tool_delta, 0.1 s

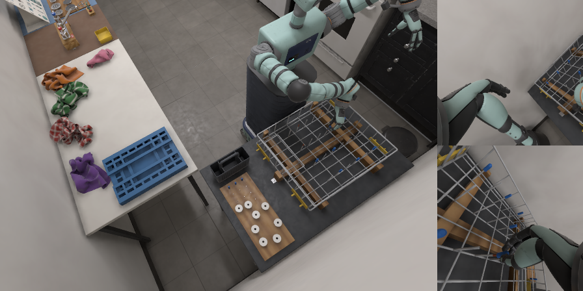R 457 1097 627, -35 94 -1, 3 0 -100, 3, tips 13 32 104, 20 49 105, 5 47 105. L 644 735 785, 0 100 0, -52 0 85, 81, tips 13 10 103, 18 -89 104, 3 -90 105. Base. Camera 2101, -9 89 44, 100 10 0

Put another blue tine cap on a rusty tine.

R503499509500500500497t500501500i500499500m500499500 L500500500 B500500500
